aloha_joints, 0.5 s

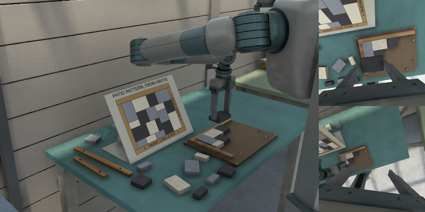R joints 107 38 -84 117 -71 98 -99, 499 -158 1358, 0 0 -100, 0 -100 0, 128. L joints 72 35 -99 135 -114 88 127, 385 127 1046, -1 0 -100, 43 -90 -1, 86. Torso joints 939. Base. Camera -786 847 1628, 87 -32 -38, -35 -94 1
[1.257, 0.617, -1.722, 2.360, -1.985, 1.528, 2.221, 0.67, 1.867, 0.670, -1.471, 2.045, -1.233, 1.713, -1.730, 1.00, 0.939, 0.000, 0.000, 0.000]

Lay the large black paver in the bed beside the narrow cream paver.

[1.073, 0.493, -1.833, 2.268, -2.228, 1.499, 2.329, 0.59, 1.868, 0.669, -1.470, 2.044, -1.232, 1.714, -1.730, 1.00, 0.938, 0.000, 0.000, 0.000]
